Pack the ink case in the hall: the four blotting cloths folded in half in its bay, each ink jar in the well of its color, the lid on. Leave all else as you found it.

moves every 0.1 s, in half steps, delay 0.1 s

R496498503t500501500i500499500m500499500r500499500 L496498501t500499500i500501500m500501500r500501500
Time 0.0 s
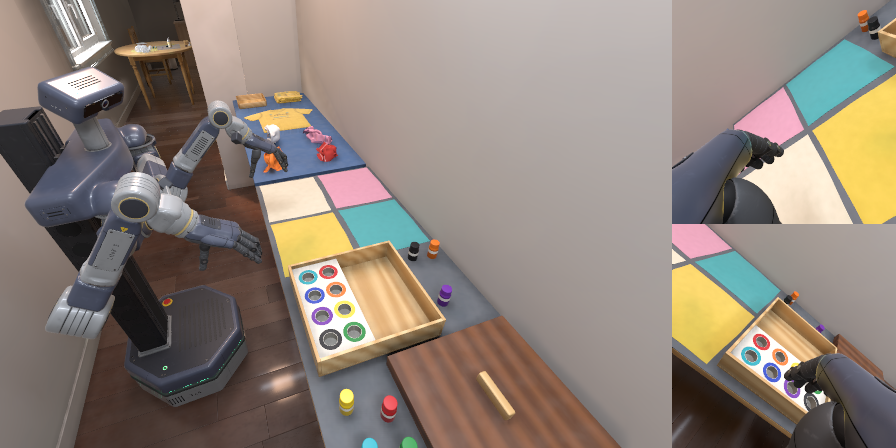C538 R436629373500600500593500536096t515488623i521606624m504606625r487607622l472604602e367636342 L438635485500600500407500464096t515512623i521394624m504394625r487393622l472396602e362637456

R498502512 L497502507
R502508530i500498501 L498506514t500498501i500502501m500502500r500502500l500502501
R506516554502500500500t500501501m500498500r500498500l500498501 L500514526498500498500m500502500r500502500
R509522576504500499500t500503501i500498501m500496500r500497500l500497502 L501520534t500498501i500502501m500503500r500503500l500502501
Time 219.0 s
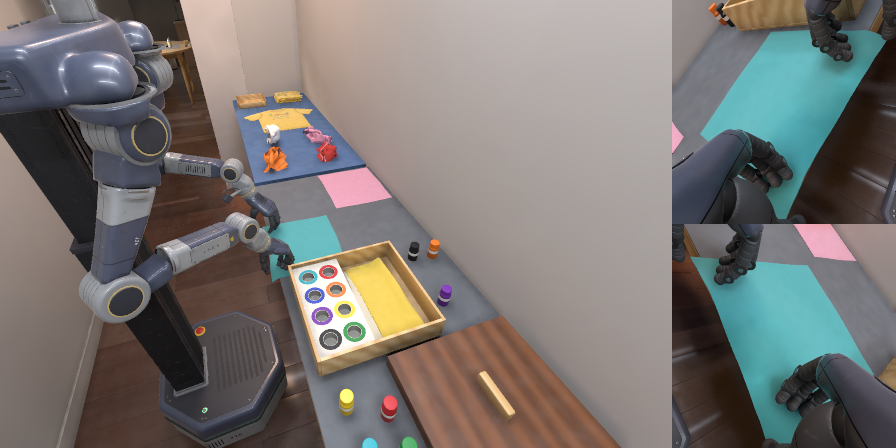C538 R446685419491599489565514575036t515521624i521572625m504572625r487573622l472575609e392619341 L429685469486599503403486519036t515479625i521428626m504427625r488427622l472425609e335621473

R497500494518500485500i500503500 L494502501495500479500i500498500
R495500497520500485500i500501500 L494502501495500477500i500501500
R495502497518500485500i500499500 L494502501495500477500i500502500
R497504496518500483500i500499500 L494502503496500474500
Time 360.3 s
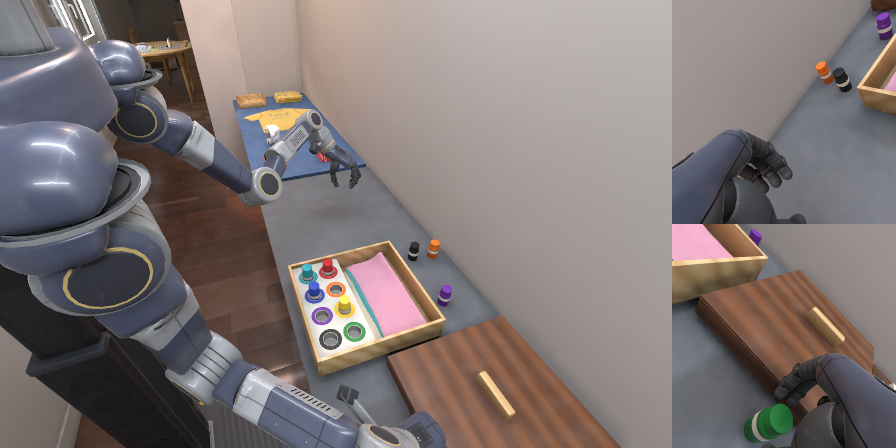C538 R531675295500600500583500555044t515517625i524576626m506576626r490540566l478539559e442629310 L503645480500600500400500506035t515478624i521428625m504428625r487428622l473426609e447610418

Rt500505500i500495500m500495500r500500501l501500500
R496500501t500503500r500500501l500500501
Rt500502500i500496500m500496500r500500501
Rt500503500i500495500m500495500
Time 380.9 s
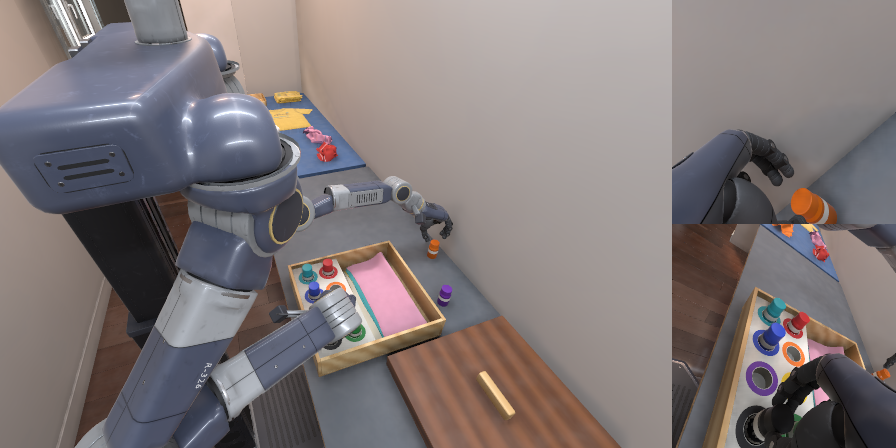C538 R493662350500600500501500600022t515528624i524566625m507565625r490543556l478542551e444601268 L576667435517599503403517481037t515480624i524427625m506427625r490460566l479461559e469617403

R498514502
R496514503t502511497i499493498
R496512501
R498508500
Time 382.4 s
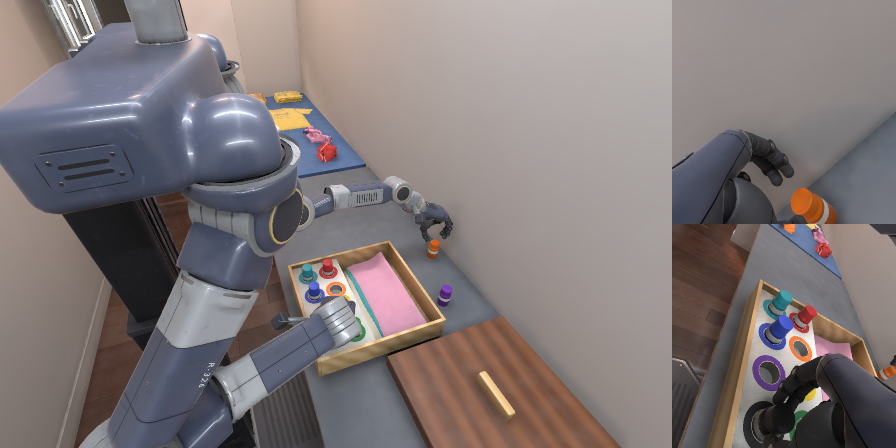C538 R493667350500600500501500600029t516524624i524569625m507568625r490543556l478542551e444602269 L576667435517599503403517481037t515480624i524427625m506427625r490460566l479461559e469617403

Rt499495500i500505500r500498506l500498505
Ri500502500r500499504
Rl500500502
Rt500499500i500501500r500500502l500501503
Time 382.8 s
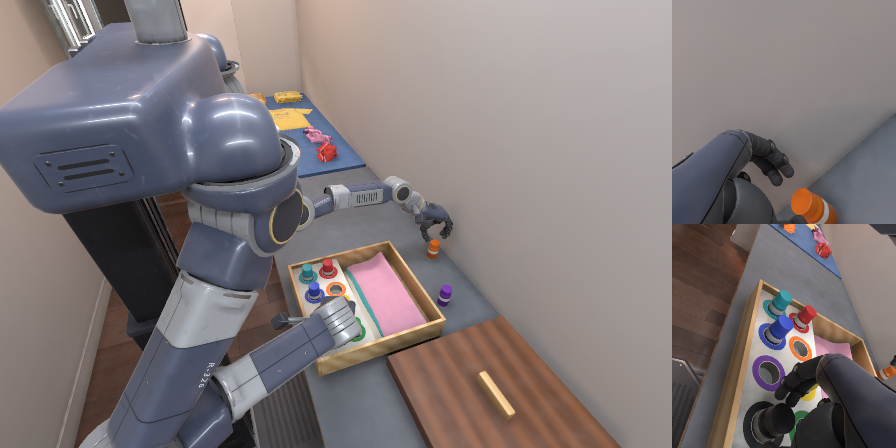C538 R493667350500600500501500600043t515518624i524576625m507576625r490541562l478539556e444602269 L576667435517599503403517481037t515480624i524427625m506427625r490460566l479461559e469617403

hold
Rr500500502l501500502
Rr500500502l501500501
Rr500500502
Rr500500502l500500501 L498504500
L500514500
L502522500
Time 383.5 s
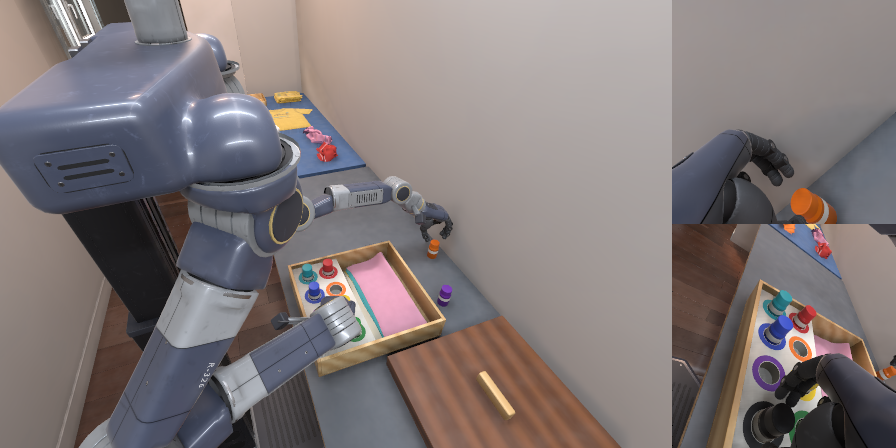C538 R493667350500600500501500600043t515518624i524576625m507576625r490540565l479540559e444602269 L576668435517599503403517481037t515480624i524427625m506427625r490460566l479461559e469617403

L500524500
L498524500
L498522500
L498514500
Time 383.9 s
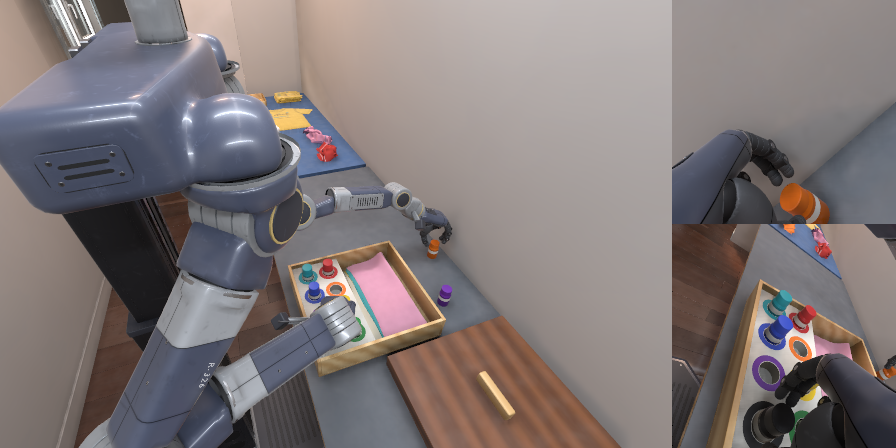C538 R493667350500600500501500600043t515518624i524576625m507576625r490540566l479540559e444602269 L576673435517599503403517481037t515480624i524427625m506427625r490460566l479461559e470617404

hold
hold
hold
Lt500496500i500504500m500504500
hold
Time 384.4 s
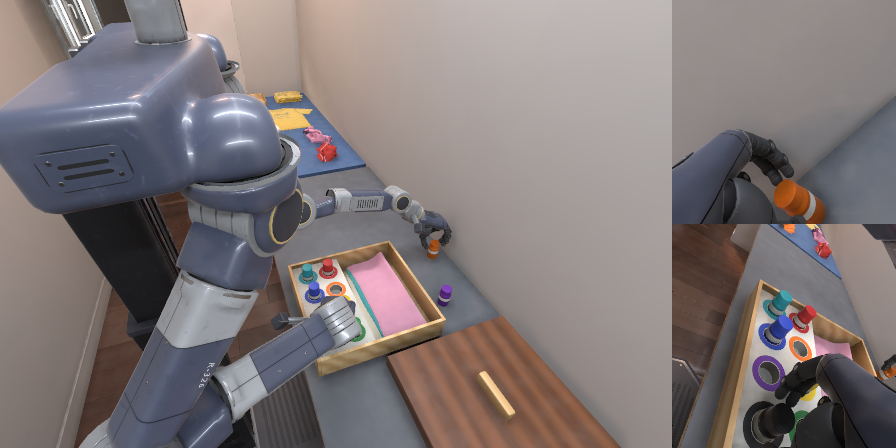C538 R493667350500600500501500600043t515518624i524576625m507576625r490540566l479540559e444602269 L576675435517599503403517481036t515479624i524427625m506428625r490460566l479461559e470617404

Lt500496500i500504500m500504500
Lt500497500i500504500m500504500
Lt500497500i500504500m500504500
Lt500497500i500504500m500504500
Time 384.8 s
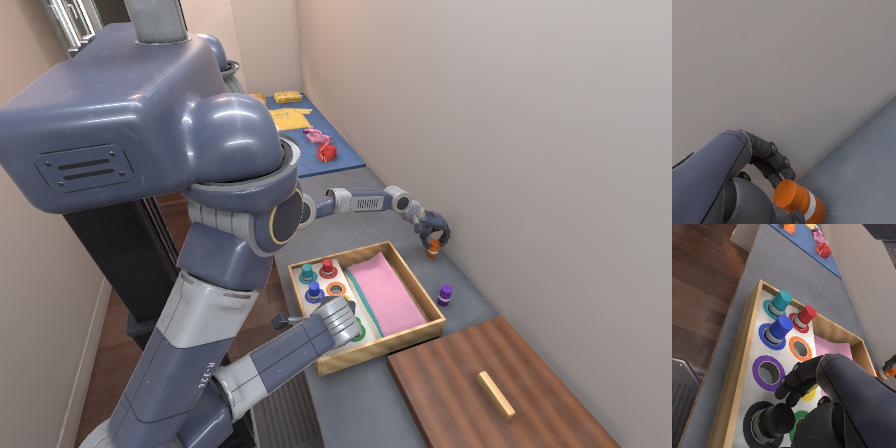C538 R493667350500600500501500600043t515518624i524576625m507576625r490540566l479540559e444602269 L576675435517599503403517481026t515474624i524433625m506433625r490460566l479461559e470617404

Lt500497500i500504500m500504500
Lt499500500i499500500m501500500
Lt500495499i499502499m500502499r500500499l500500499
Lt501490497i499504498m500504498r500500497l500500498
Lt501487497i500505499m499505498l500500497
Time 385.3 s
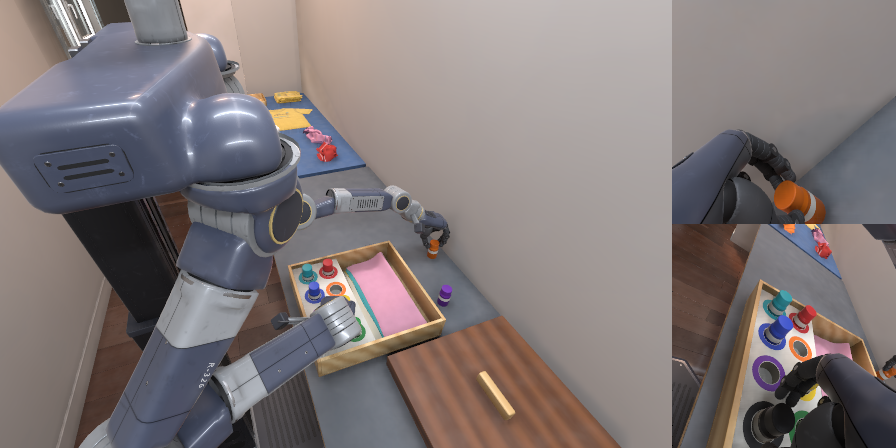C538 R493667350500600500501500600043t515518624i524576625m507576625r490540566l479540559e444602269 L576675435517599503403517481025t515474624i523434625m507434625r490460566l479461559e470617404

Li500505499m500505498r500500497
Li499506499m500506498r500500497l501499497
Lr500500497
Lr500500497l501499498
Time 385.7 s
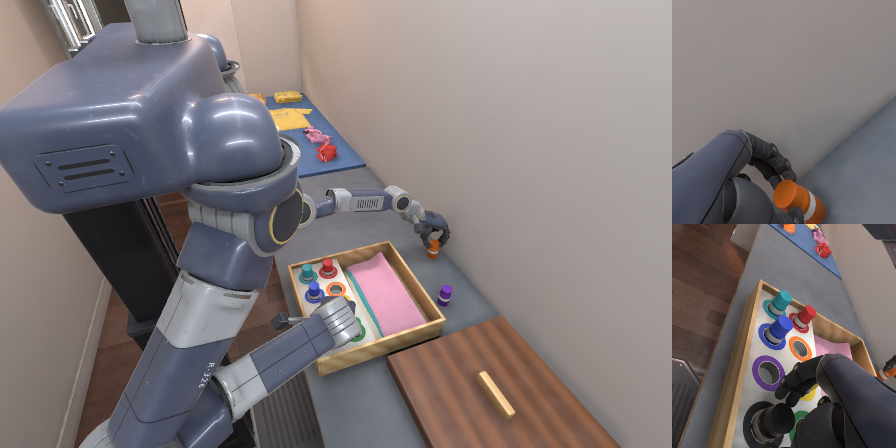C538 R493667350500600500501500600043t515518624i524576625m507576625r490540566l479540559e444602269 L576675435517599503403517481022t515472624i524435625m506435625r490460562l479460555e470617404

Lr500500497l500500498
hold
Re493504507 Lr500499497l500500498
Re475512524
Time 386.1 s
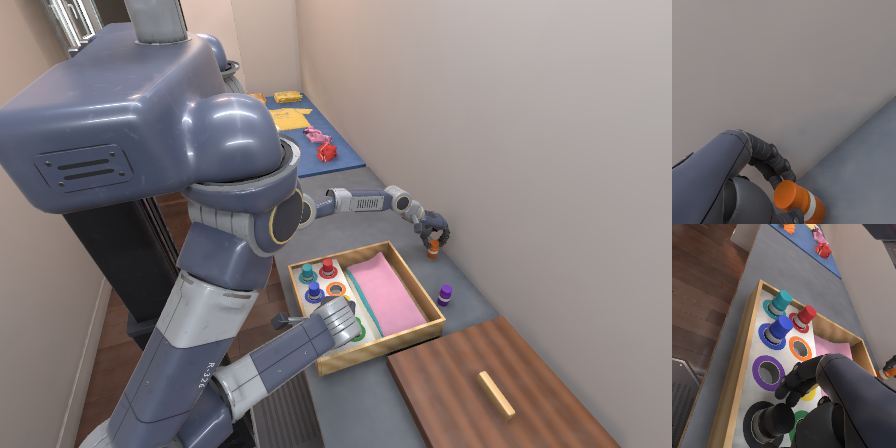C538 R493667350500600500501500600043t515518624i524576625m507576625r490540566l479540559e444602269 L576675435517599503403517481022t515472624i523435625m506435625r490460559l479460553e470617404

Re463516538
Re462516544 Lr499499499l500499499
Re464516546
Re466514547
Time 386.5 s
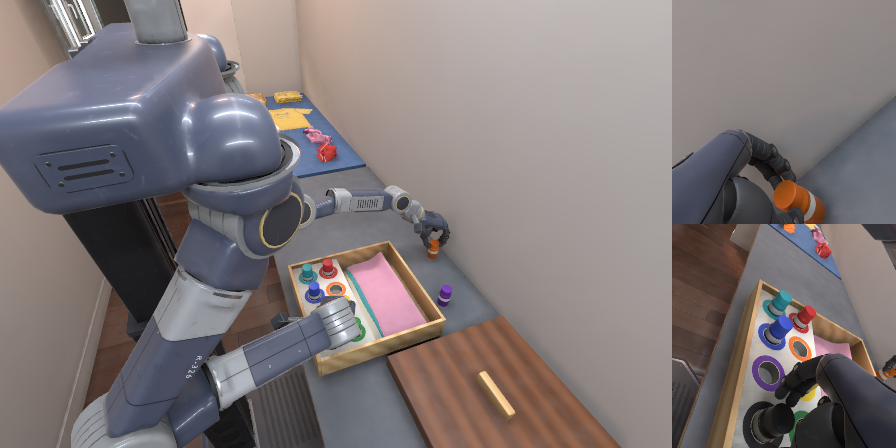C538 R493667350500600500501500600043t515518624i524576625m507576625r490540566l479540559e435605278 L576675435517599503403517481022t515472624i523435625m506435625r490459557l478459551e470617404

Re471514549 Lr500498499l500499499
R498494500e477510540 L498492500
R498484500e489504520 L498480500
R498472500 L496464501
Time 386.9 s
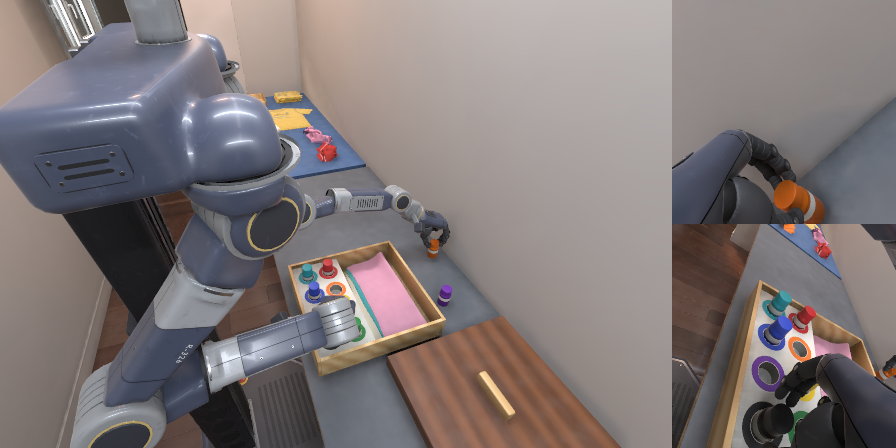C538 R493666350500600500501500600043t515518624i524576625m507576625r490540566l479540559e430607285 L576674435517599503403517481022t515472624i523435625m506435625r490457556l478458551e470617404

R498464498 L496452499
R507462495500502500500 L488440498
R526462484500506500500 L474428500500502500500
R549466477500510500500 L458428500500504500500
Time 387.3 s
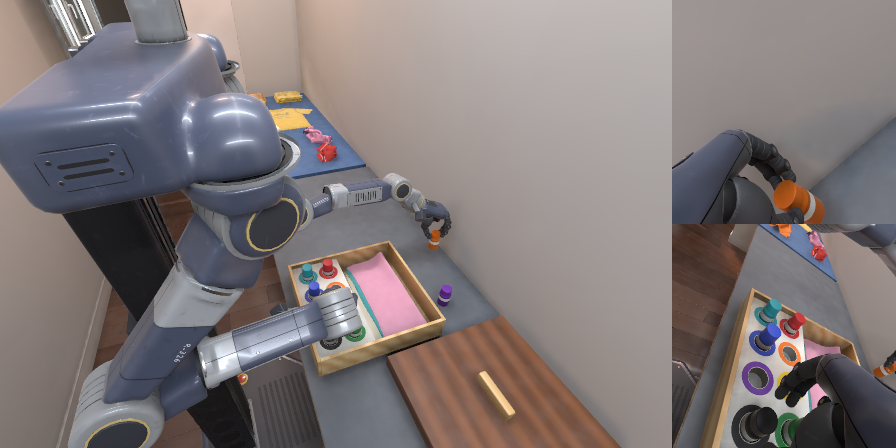C538 R496657348500600500503500600043t515518624i524576625m507576625r490540566l479540559e430608287 L574660435517598503403518481022t515472624i523435625m506435625r490457556l478458550e467618402

R571474476500516500500 L439440499500508500500e461520494
R587484483500518502500 L428458494500510500500
R594492496498518500500 L424478491500510502500
R596496508498518500500 L424490491500512502500
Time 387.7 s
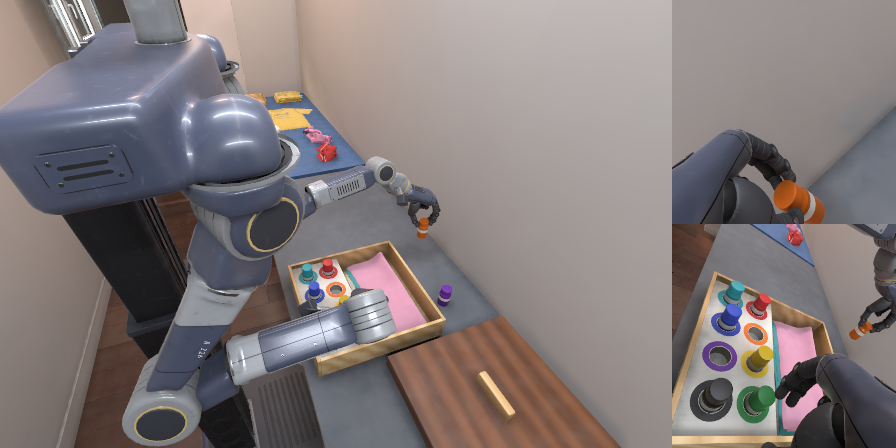C538 R514653345500600501516499599043t515518624i524576625m507576625r490540566l479540559e443620297 L560651434518598503402518487022t515472624i523435625m506435625r490457556l478458550e456624402

R595496515498518500500 L424494489498514500500
R594496519500518498500 L423496485498514500500
R592498523500516498500 L422496481498514502500
R589500532500516498500 L419496473500516502500
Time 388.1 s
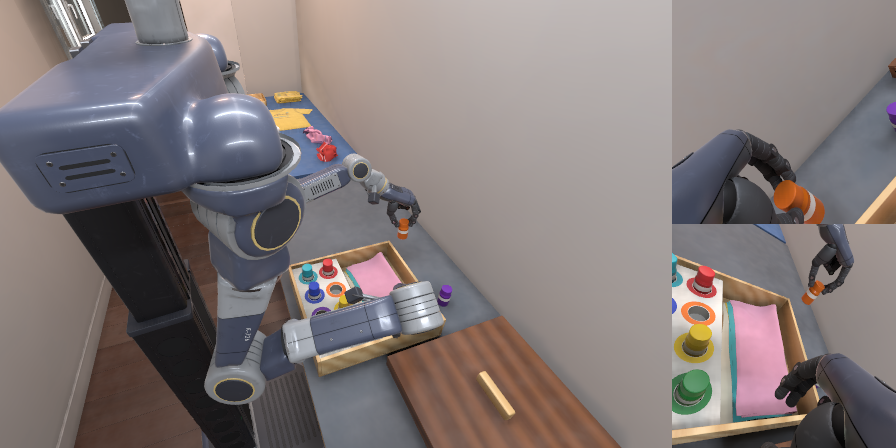C538 R535653349499600500528500596043t515518624i524576625m507576625r490540566l479540559e461629315 L544650430518598501402518497022t515472624i523435625m506435625r490457556l478458550e439629409

R587500540500516498500 L416498466500518500500
R582502549498514498500 L415498458498520500500
R575504560498512498500 L418498449498520502500
R568508567500512498500 L421498443498520502500
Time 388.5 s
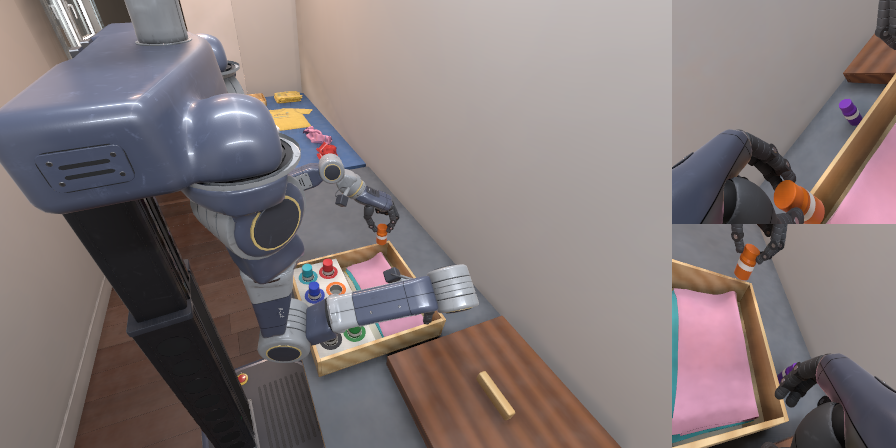C538 R554654359499600500538500592043t515518624i524576625m507576625r490540566l479540559e476629330 L526649421517598499402518511022t515472624i523435625m506435625r490457556l478458550e419628423

R561512572500512498500 L422498436498520500500e425472571
R555516573500512498500 L424498432500520500500e433466568
R548518570499510496500 L427500430500520500500e445466556
R541522563499508496500 L431502429498520500500e458468544
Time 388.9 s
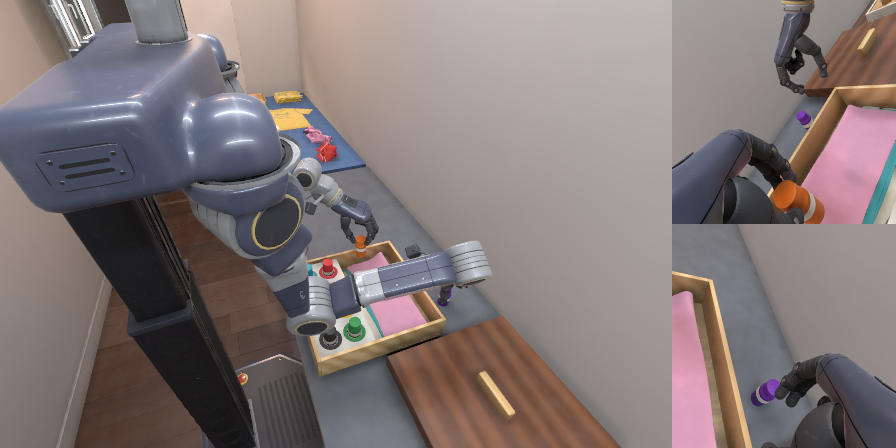C538 R567657375499600500546501589043t515518624i524576625m507576625r490540566l479540559e485626340 L510649407517598496405518526022t515472624i523435625m506435625r490457556l478458550e404621437

R532526556502508498500 L435506427500520500500e469474537
R523534547502508498500 L441512428500518500500e478480527
R516542538 L452520434498514502500e486486518
R510548525500502498500 L467526452498510502500e494490511
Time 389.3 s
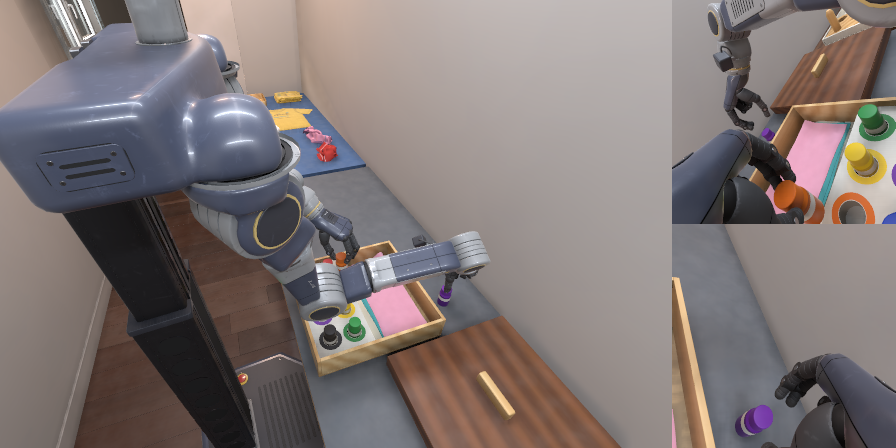C538 R572663385499600500550500587044t515518624i524576625m507576625r490540566l479540559e488624344 L498651394516598494409518537022t515472624i523435625m506435625r490457556l478458550e399617443

R504546512 L482530476e497496507
R498542500 L493530493
R498534498 L497526496
R498522498 L498520498
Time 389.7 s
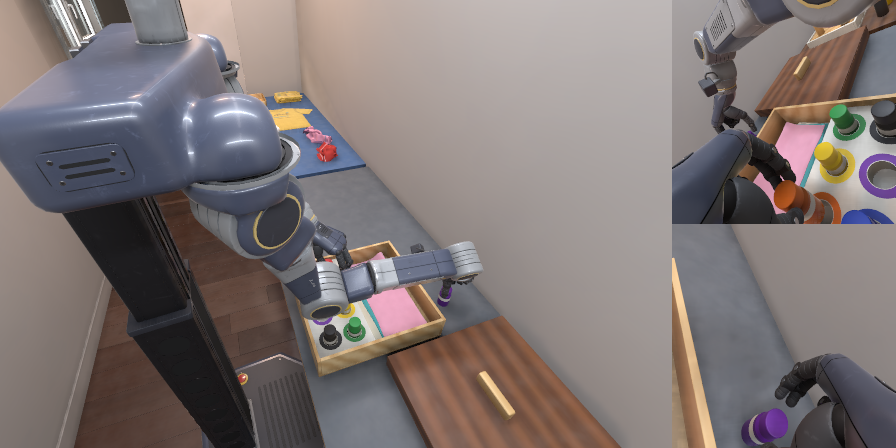C538 R573673388500600500551500586044t515518624i524576625m507576625r490540566l479540559e489623345 L495657389515599493410517540022t515472624i523435625m506435625r490457556l478458550e397616444

hold
hold
hold
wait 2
R500500498 L501498496
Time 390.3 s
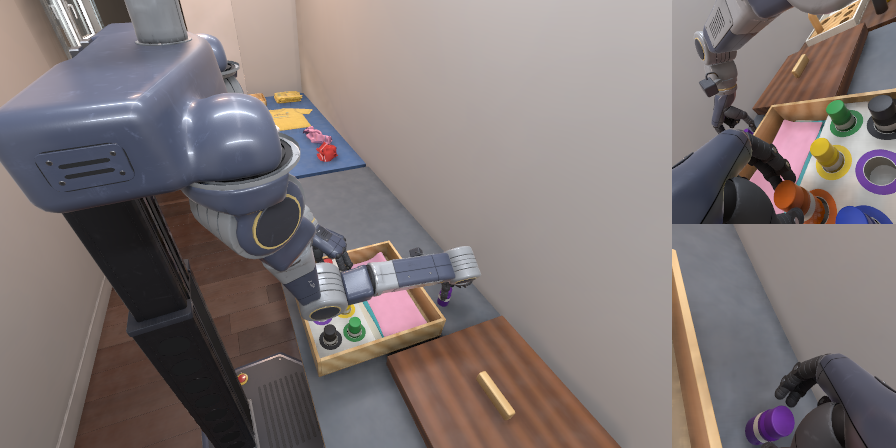C538 R573675388500600500551500586044t515518624i524576625m507576625r490540566l479540559e489624344 L495659389515599493410517539022t515472624i523435625m506435625r490457556l478458550e397616444

hold
R500498498
hold
hold
R498498498 L498502498
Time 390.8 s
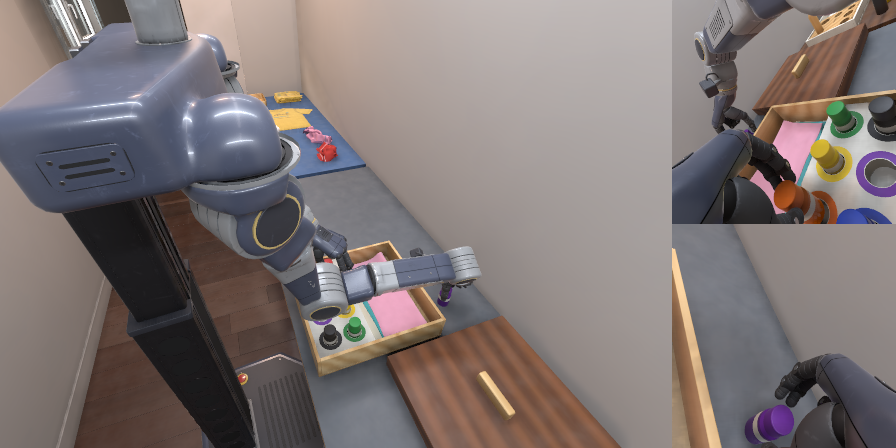C538 R574675387500600500551500586044t515518624i524576625m507576625r490540566l479540559e489624344 L495659389515599493410517539022t515472624i523435625m506435625r490457556l478458550e398616444

L498506498
L500506500
L500506500
L498506498
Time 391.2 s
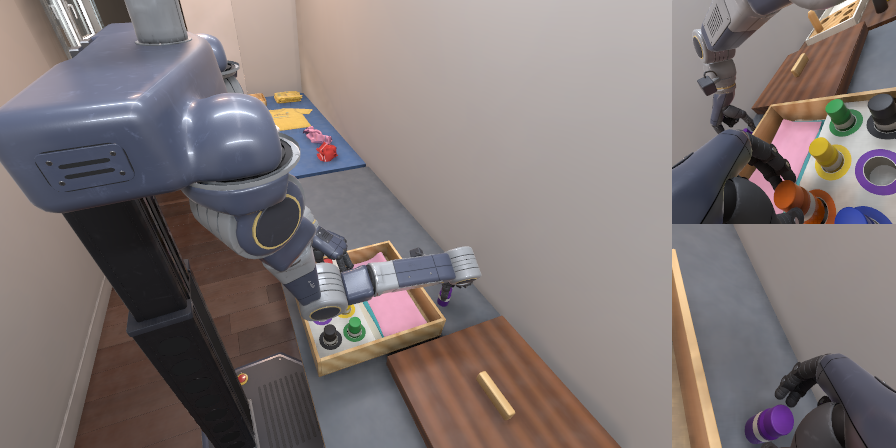C538 R574675387500600500551500586044t515518624i524576625m507576625r490540566l479540559e489624344 L496660389515599493410517539022t515472624i523435625m506435625r490457556l478458550e398616444

L498508498
L498510498
L498512498
L498514498
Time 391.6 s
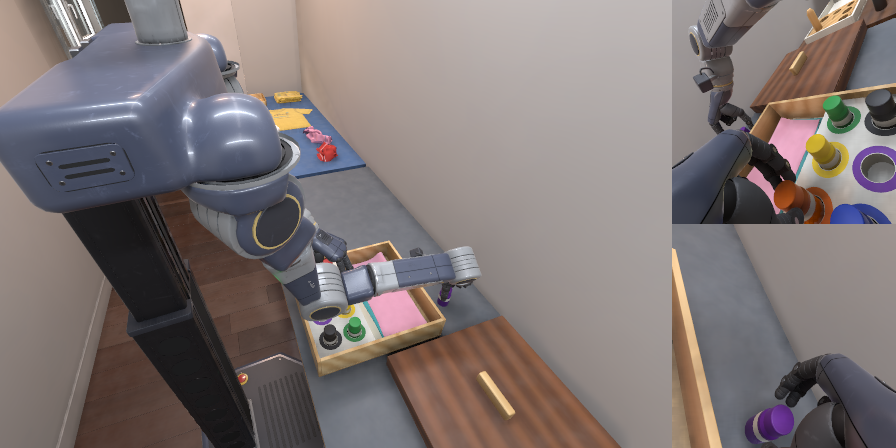C538 R574675387500600500551500586044t515518624i524576625m507576625r490540566l479540559e489624344 L495663388515599493410517540022t515472624i523435625m506435625r490457556l478458550e398616444

L498514498
L500512498
L500510500
L498508500
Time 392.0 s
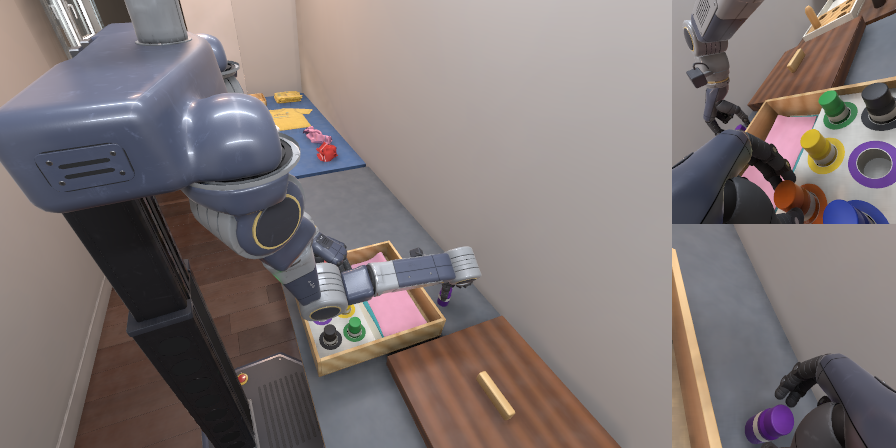C538 R574675387500600500551500586044t515518624i524576625m507576625r490540566l479540559e489624344 L496666388515599493410517540022t515472624i523435625m506435625r490457556l478458550e398616444

hold
L498502498
hold
hold
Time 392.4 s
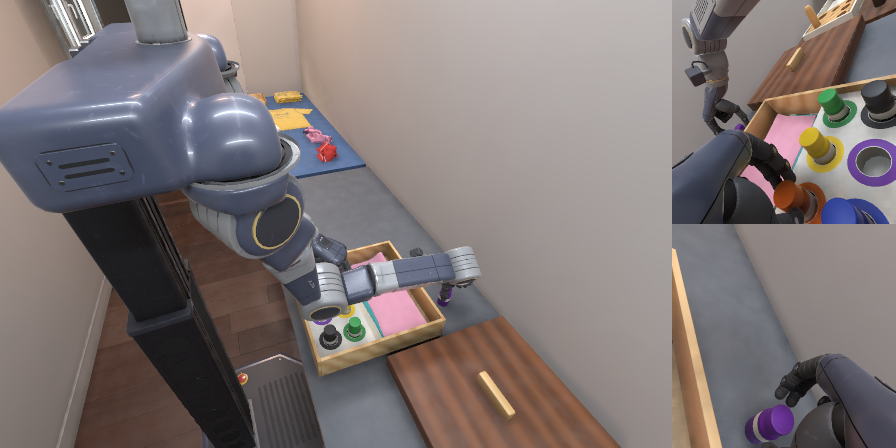C538 R574675387500600500551500586044t515518624i524576625m507576625r490540566l479540559e489624344 L496666388516599493410517539023t515473624i523435625m506435625r490457556l478458550e398616443

hold
Lt500494498i500503499m500503499
Lt501500500i500501500m500501500
Lt500502500i500498500m500498500
Lt500503500i500497500m500497500
Lt500503500i500496500m500496500
Lt500507500i500492500m500492500r500501502l500501501
Lr500503503l501502505
